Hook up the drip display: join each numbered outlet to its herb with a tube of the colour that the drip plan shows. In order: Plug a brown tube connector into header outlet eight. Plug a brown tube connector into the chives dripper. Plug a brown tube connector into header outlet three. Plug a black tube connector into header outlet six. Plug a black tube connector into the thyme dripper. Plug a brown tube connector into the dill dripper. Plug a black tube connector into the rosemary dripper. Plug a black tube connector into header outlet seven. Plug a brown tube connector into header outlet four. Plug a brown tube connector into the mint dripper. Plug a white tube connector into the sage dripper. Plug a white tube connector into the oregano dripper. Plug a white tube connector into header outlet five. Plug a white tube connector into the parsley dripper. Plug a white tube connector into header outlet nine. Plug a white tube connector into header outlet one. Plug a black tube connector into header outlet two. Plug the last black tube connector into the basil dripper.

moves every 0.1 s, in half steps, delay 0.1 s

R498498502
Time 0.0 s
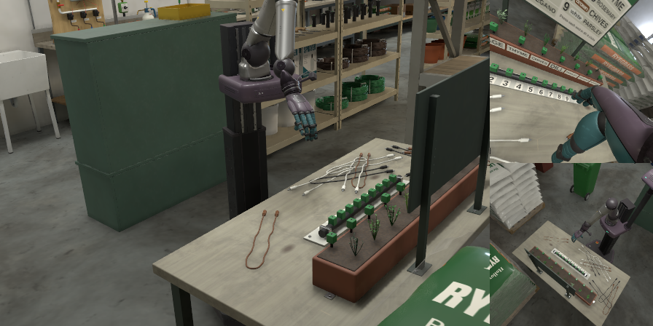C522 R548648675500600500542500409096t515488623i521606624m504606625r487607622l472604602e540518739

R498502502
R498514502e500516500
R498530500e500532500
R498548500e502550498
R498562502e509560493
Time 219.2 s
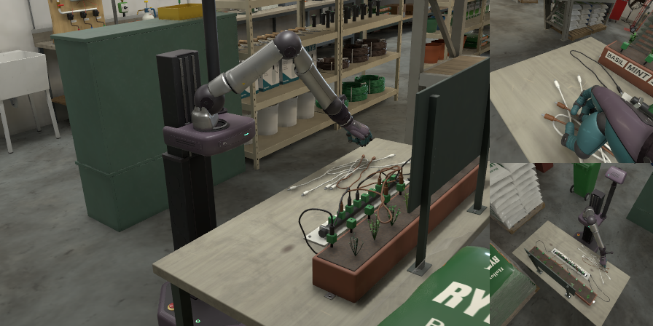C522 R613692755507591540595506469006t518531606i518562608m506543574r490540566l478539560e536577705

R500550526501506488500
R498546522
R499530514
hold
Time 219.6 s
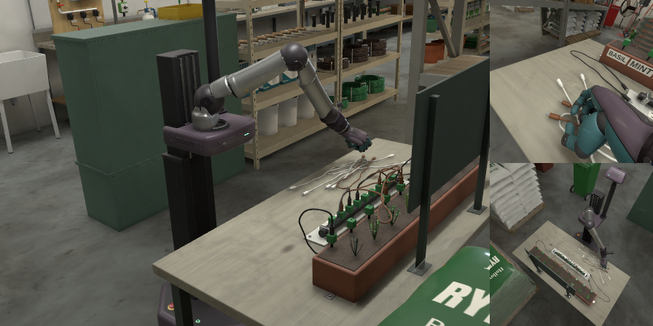C522 R614700758514591540594501466006t518531606i518562608m506543574r490540566l478539560e541587701

hold
hold
R500500502
R509512513500496500500
R520526524500490500500
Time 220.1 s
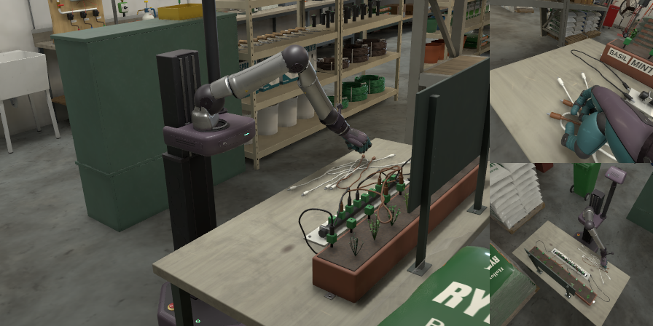C522 R614701759514591540594500466006t518531606i518562608m506543574r490540566l478539560e542589701

R528536530500486500500
R530536531500486498500
R522536526500490498500
R515534517
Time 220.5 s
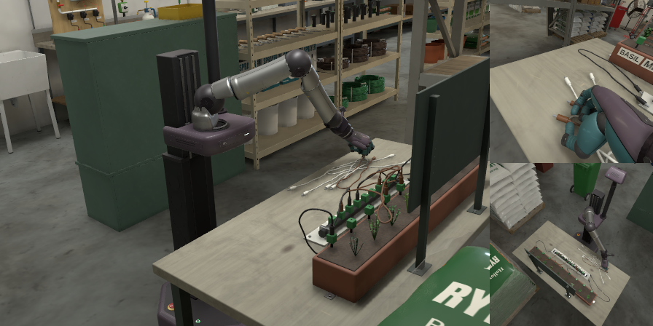C522 R618706763511591541596500472006t518531606i518562608m506543574r490540566l478539560e545594704

R507530511500496498500
R502526504
R498522502
R498516500
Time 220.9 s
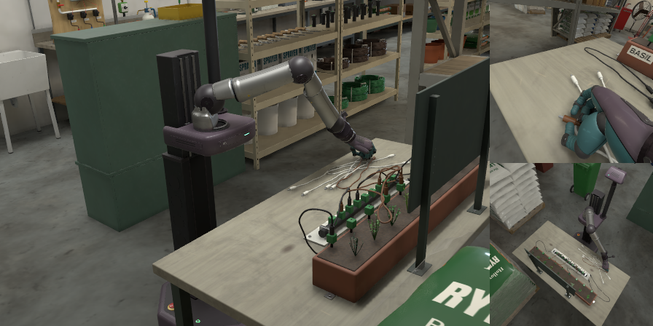C522 R620711765511591541597500475006t518531606i518562608m506543574r490540566l478539560e547600705

R498510500
hold
hold
hold
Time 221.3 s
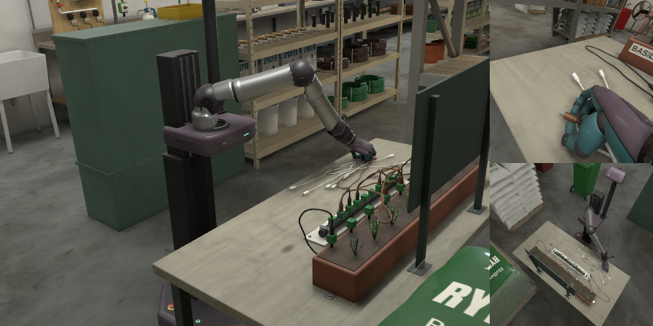C522 R620713765511591541597499475006t518531606i518562608m506543574r490540566l478539560e547602705

Rl501499500
R498500500502506500500
R498496500502516500500m499501501
R498494500502520500500
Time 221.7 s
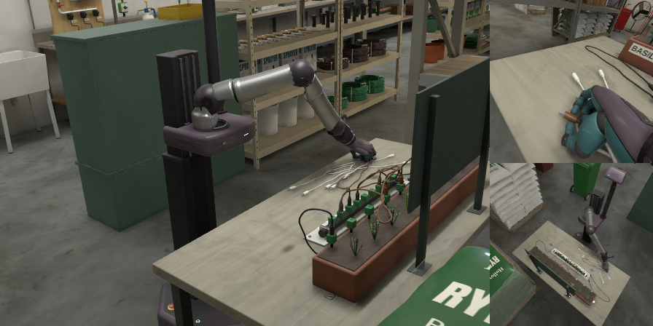C522 R620714765511591541597499474006t518531606i518562608m506543574r490540566l479539560e547602705

Rl500500499
R496496500500508500500
hold
Rm501500500r499499499
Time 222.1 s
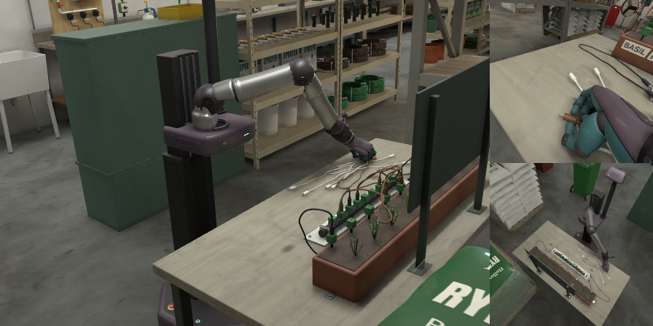C522 R620713765515590540594500466007t518531606i518562608m506544574r490540566l479539559e547602707

R498498500
hold
Rl500500501
hold
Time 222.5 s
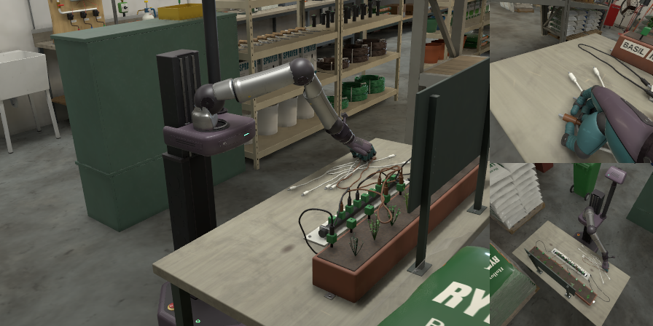C522 R620713765515590540594500466007t518531606i518562608m507544574r489540566l479539559e547602707

Rr500501500
hold
R498500500r501501501
hold
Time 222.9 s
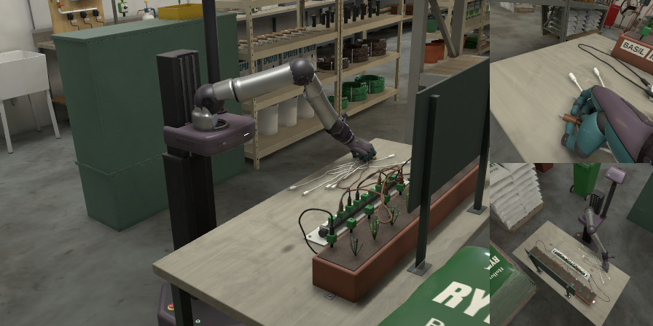C522 R620713765515590540594500466007t518531606i518562608m507544574r489540566l478539560e547602707

hold
hold
hold
Rt500504501i500495500
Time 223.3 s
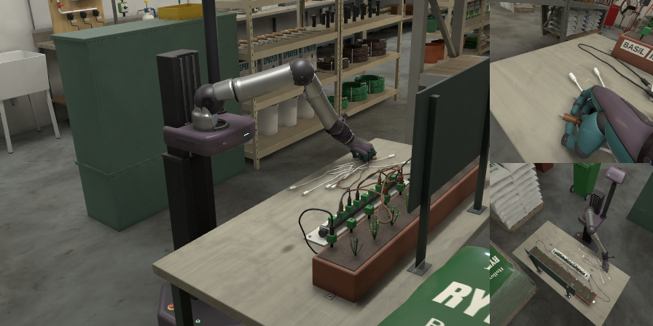C522 R621713765515590540594500466007t518531606i518562608m507544574r490541566l478539560e547602707

hold
Rt500504500i501495500
Rt500501498i501497498
Rt501508495i502490494m500500497r500500498l501501498
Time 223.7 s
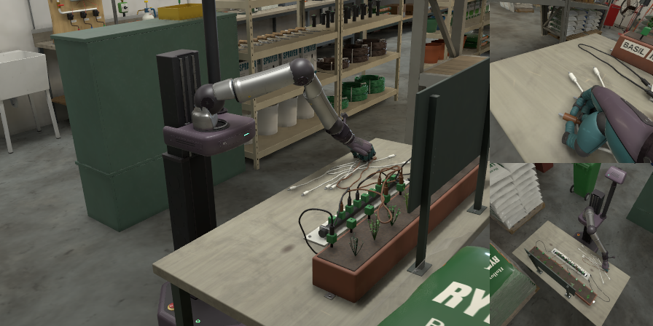C522 R621713765515590540594500466002t518534607i518559609m507544574r490541566l478539560e547602707

Rt502515491i503485490r500500497l501500497
Rt502518490i503483489m500500497l501500497
Rm500500497r500500497l501500497
Rm500500497r500500497
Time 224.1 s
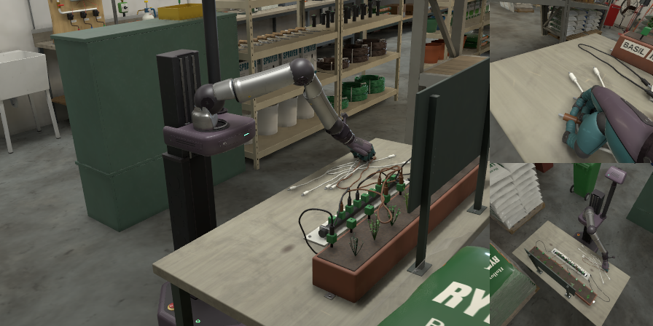C522 R621713765515590540594500466000t518535605i519557607m507544572r490541564l479539558e547602707

Rt502517490m500500497l500500497
Ri503483489m500500497r500500497
hold
Rt502518490m500500497r500500497l500501498
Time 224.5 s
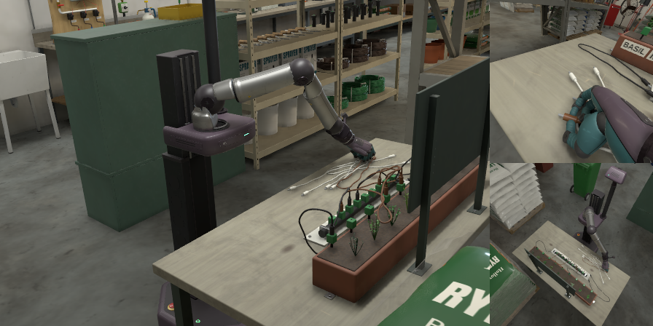C522 R621713765515590540594500466000t518535605i519557608m507544568r491540561l479539554e547602707

R498492500
R498480500m500500497r499501498l500501498
R496466500
R496452500
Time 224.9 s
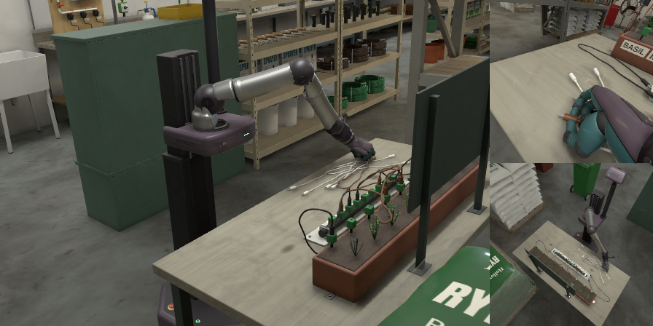C522 R621712765515590540594500466000t517536606i519557608m507544565r490541558l479540552e547601707

R498438500m500501499r500501499l500501499
R498428500e479442506
R498432500e479446506
R496454500r500501499l500501500e486464503
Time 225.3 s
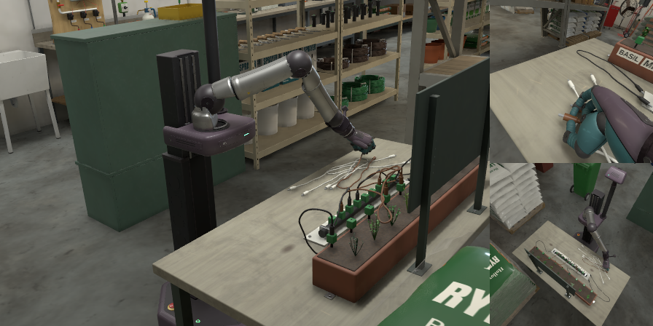C522 R621704765515590540594500466000t517536606i519557608m507545563r490542557l478541551e545593708

hold
hold
R498496500
hold
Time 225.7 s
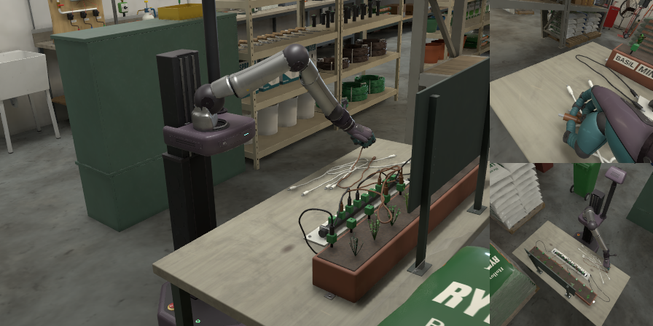C522 R620698765515590540594500466000t517536606i519557608m507545563r490543556l478542551e543589708

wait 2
B500506500
B500518500
B501533500
B501544500
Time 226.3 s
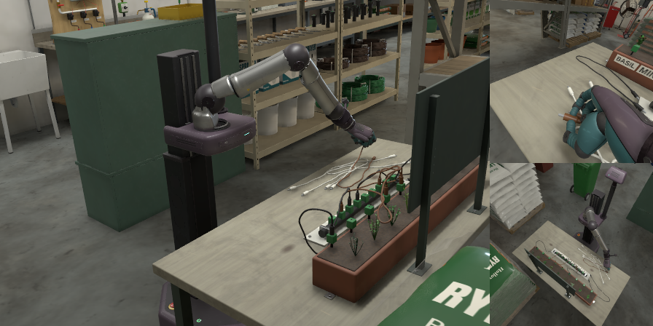C522 R623698768515590540594500466000t517536606i519557608m507545563r490543556l478542551e548589713

B501549500
R498498500 B500546500
B500537500
B500523500
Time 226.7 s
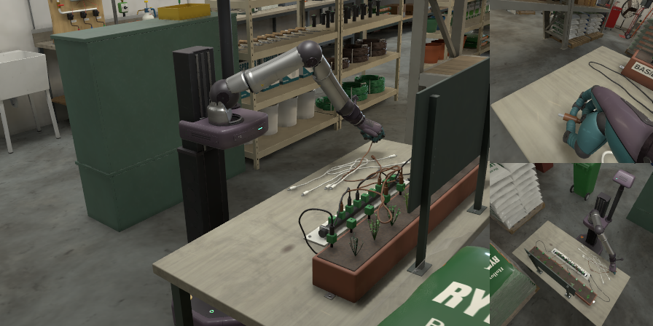C522 R636699782515590540594500466000t517536606i519557608m507545563r490543556l478542551e558589725

hold
hold
hold
hold
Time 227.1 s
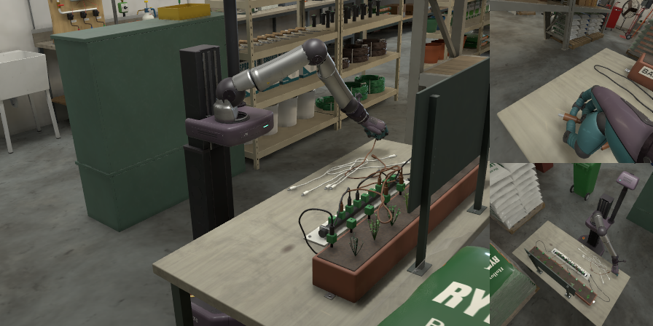C522 R639698786515590540594500466000t517536606i519557608m507545563r490543556l478542551e561588728

hold
hold
hold
hold
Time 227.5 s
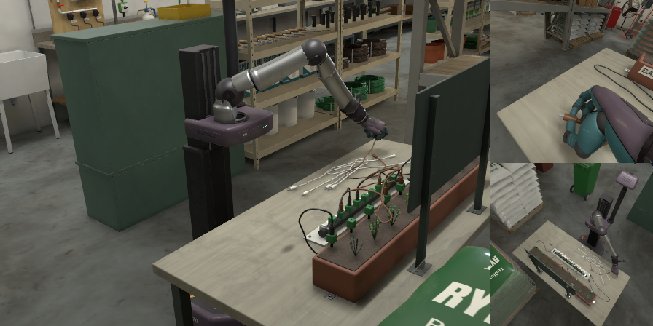C522 R639698786515590540594500466000t517536606i519557608m507545563r490543556l478542551e561589729

hold
R478492480
R453488456
R428480430500506500500
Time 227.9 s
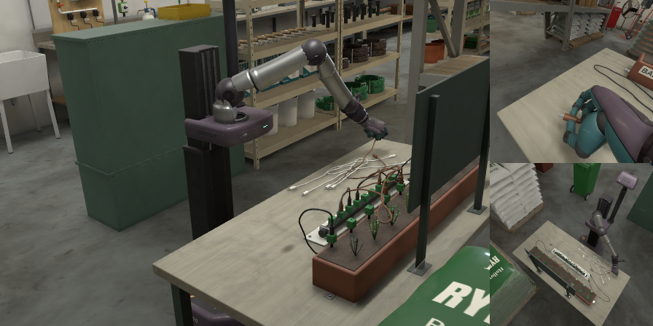C522 R638698786515590540594500466000t517536606i519557608m507545563r490543556l478542551e561588728

R411476412500512500500
R404472404500522500500
R400472401500532500500e455452434
R402474402500540500500
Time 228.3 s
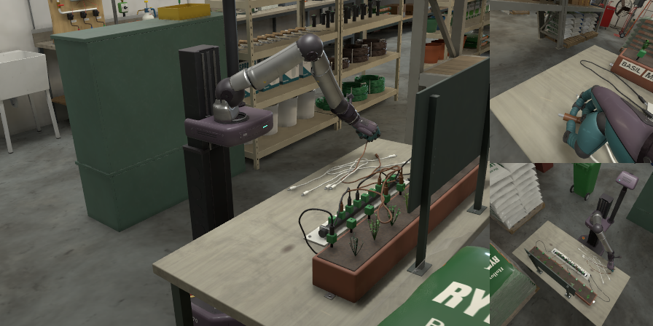C522 R626695773517590539592500460000t517536606i519557608m507545563r490543556l478542551e556581717

R405476406500546500500
R407476406500550500500
R411476408500552500500
R414476405500552502500
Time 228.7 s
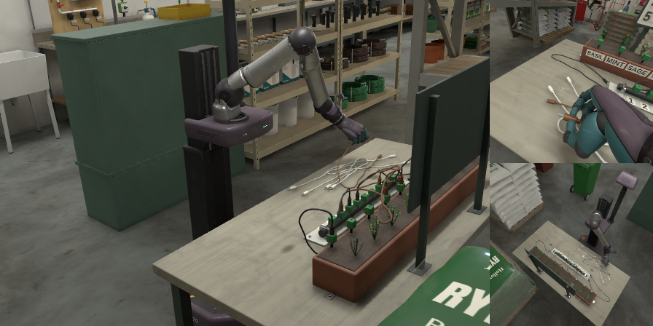C522 R611691757526590534580500440000t517536606i519557608m507545563r490543556l478542551e549574709

R416476405500552502500
R416476403500552502500
R416478403498552500500e459466485
R416478403498552500500e457468482
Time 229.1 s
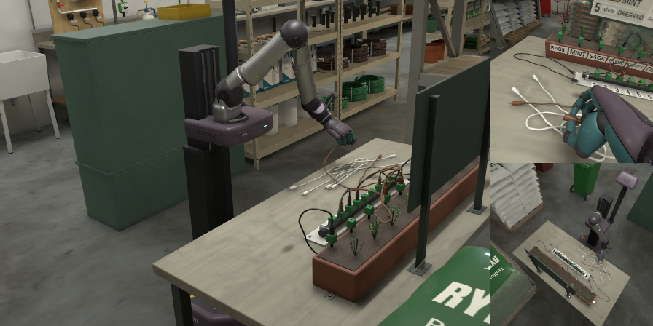C522 R598687742535590526559500419000t517536606i519557608m507545563r490543556l478542551e542567707

R418478403498552502500e455468484
R418476405500552502500e453464486
R418476405500552502500
R418476403500552500500
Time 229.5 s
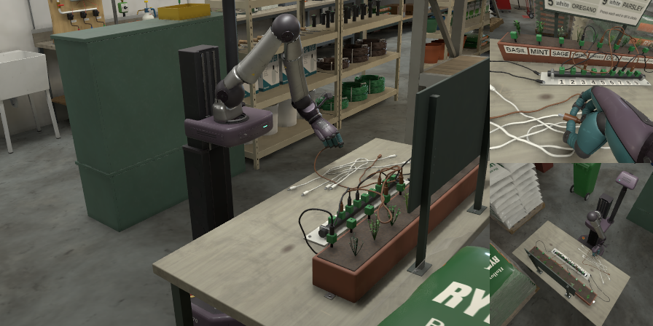C522 R583683724541590513530500405000t517536606i519557608m507545563r490543556l478542551e532560704

R418476403498552500500
R418478403500552500500
R420478403500552502500
R420480403500550502500
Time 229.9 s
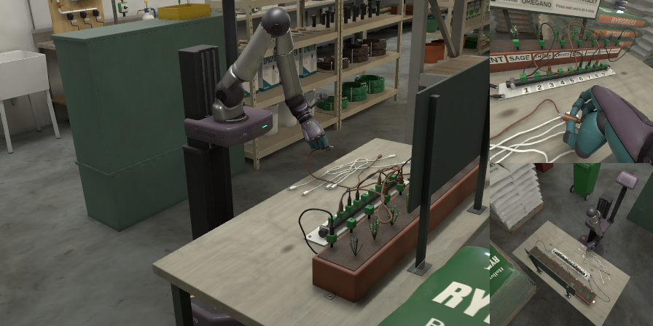C522 R572680710543590502506500400000t517536606i519557608m507545563r490543556l478542551e526556703

R420482403500550500500
R420486401498550500500
R422490399500552500500e453486484
R424494399500552502500e457490480
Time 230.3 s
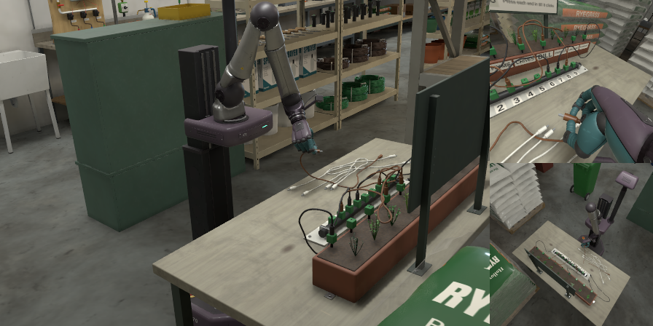C522 R557677691541590489474500403000t517536606i519557608m507545563r490543556l478542551e514550702

R424496397500552500500
R426498398500552500500
R426500398500552500500
R428502396500550502500
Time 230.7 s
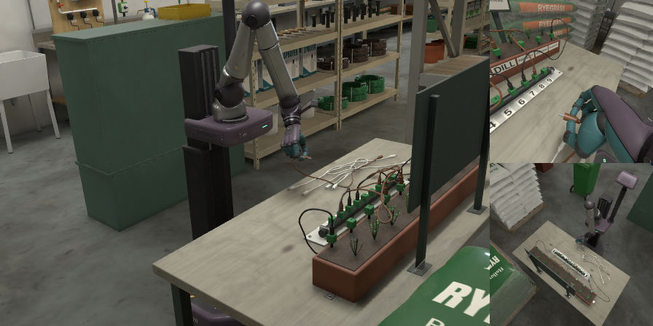C522 R547676677537590479450500413000t517536606i519557608m507545563r490543556l478542551e509549699

R426502396498550502500
R425504391498548502500
R423504389500544500500
R425504393500536500500
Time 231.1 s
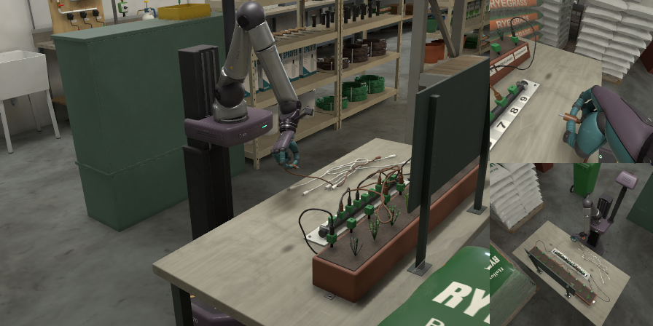C522 R535677659529591469428500431000t517536606i519557608m507545563r490543556l478542551e505550695

R430502402500526500500e466510469
R439502417500516500500
R449502432
R468500455498504500500
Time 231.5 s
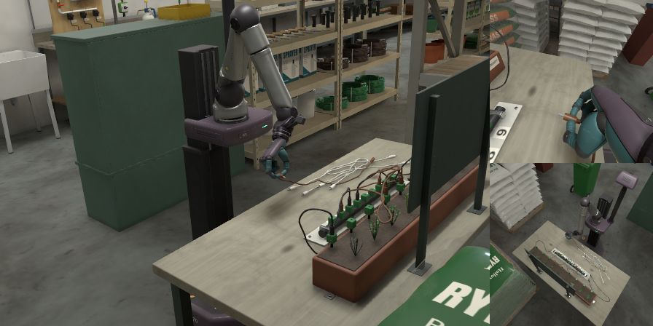C522 R523678642524591465417500444000t517536606i519557608m507545563r490543556l478542551e500551690

hold
hold
hold
hold
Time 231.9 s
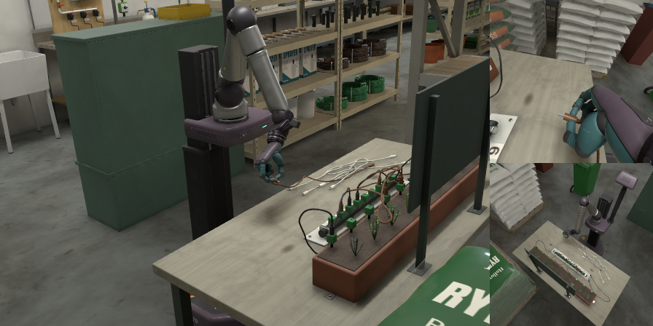C522 R519678637523591464416500445000t517536606i519557608m507545563r490543556l478542551e498552689

hold
hold
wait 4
R482508480
R463518457
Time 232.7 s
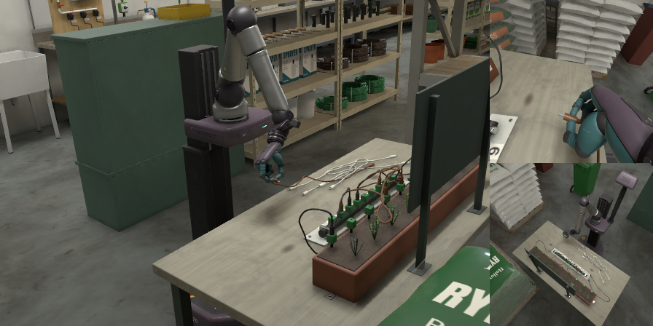C522 R519678636523590464416500445000t517536606i519557608m507545563r490543556l478542551e498552688

R442530429
R427538414500502500500
R420540403500504500500
R416542399e465544441
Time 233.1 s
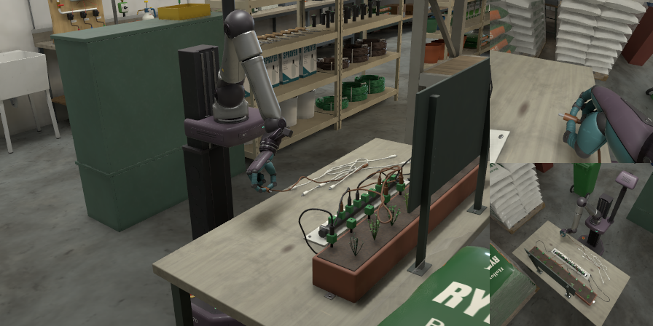C522 R511683625523591464416500446000t517536606i519557608m507545563r490543556l478542551e496555683

R419540393500504500500e463546441
R421536389500504500500e463548443
R425530383500506500500
R432526380
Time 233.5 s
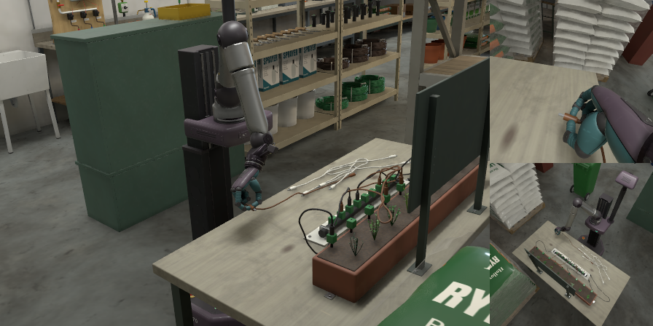C522 R497689608522591464415500448000t517536606i519557608m507545563r490543556l478542551e490562674

R440518377500506500500
R446512373
R453506370498506500500
R459502368
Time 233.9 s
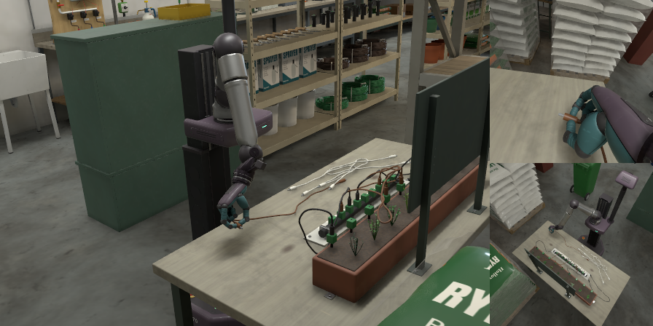C522 R488693587521591464413500450000t517536606i519557608m507545563r490543556l478542551e487570666

R464500375498504500500
R467498385
R472496403500502500500
R476496422
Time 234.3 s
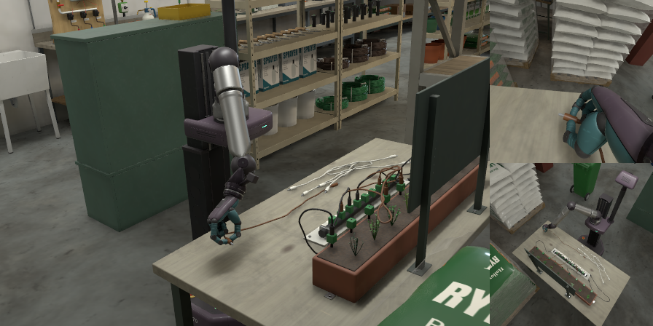C522 R481693567520591463412500452000t517536606i519557608m507545563r490543556l478542551e483580659

R484496451
hold
hold
hold
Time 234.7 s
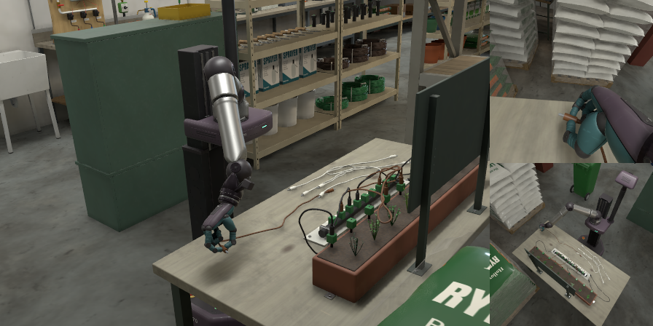C522 R479693559520591464412501453000t517536606i519557608m507545563r490543556l478542551e479587656

hold
hold
hold
R502498502
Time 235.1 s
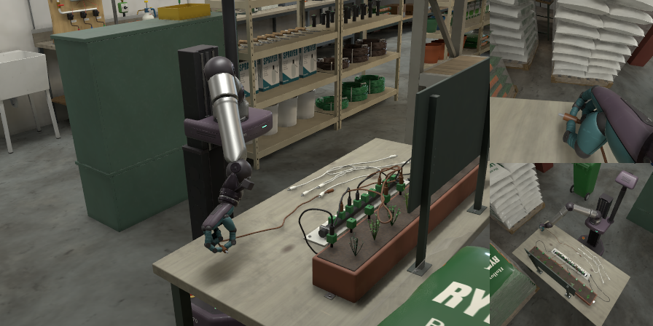C522 R479693558520591463412500453000t517536606i519557608m507545563r490543556l478542551e479587656

R504498502
hold
hold
hold
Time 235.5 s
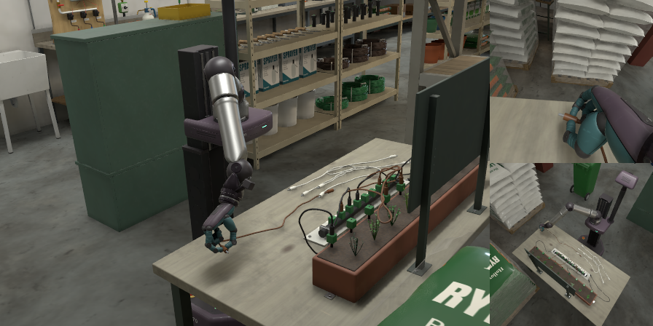C522 R479693558520591463412500453000t517536606i519557608m507545563r490543556l478542551e479587656

hold
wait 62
R516482521498498500500
R537468541498492500500
R557450561496480500500
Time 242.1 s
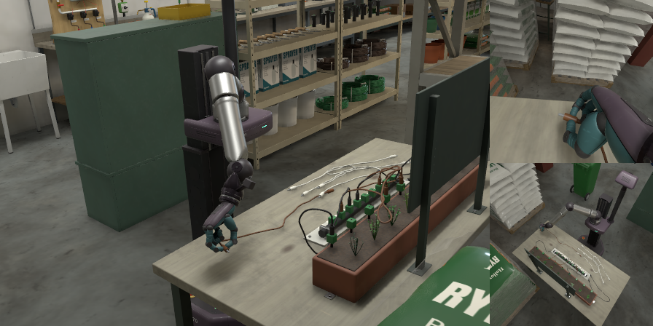C522 R480692560520591463412500452000t517536606i519557608m507545563r490543556l478542551e479586656

R564444572494468501500e522422548
R562446569492458501500
R557454565492452501500
R550464556492450501500
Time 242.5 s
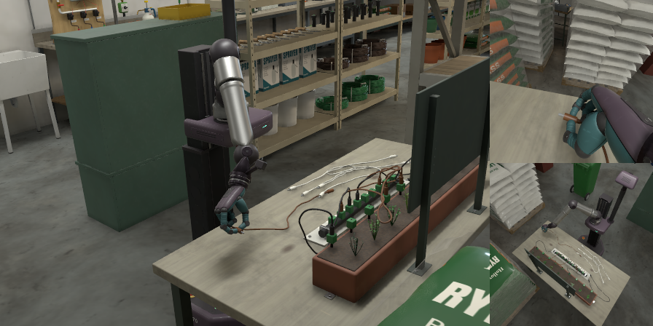C522 R491684570526589464422497438000t517536606i519557608m507545563r490543556l478542551e483574663

R546470552492450501500
R544474550492450501500
R544476550490450501500
R544476548490450503500
